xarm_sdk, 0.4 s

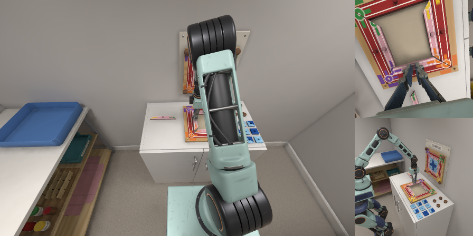R 534 4 863, -1 1 -100, -100 1 1, 11. Base. Camera -4 133 1509, 63 -1 -77, -2 -100 0
arm.set_servo_cartesian([533.6, 4.2, 863.3, 179.6, 0.3, -90.3])
arm.set_gripper_position(70)
base.move(0.0, 0.0, 0.0)

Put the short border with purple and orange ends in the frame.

arm.set_servo_cartesian([531.1, 5.2, 851.9, 180.4, 0.3, -89.9])
arm.set_gripper_position(0)
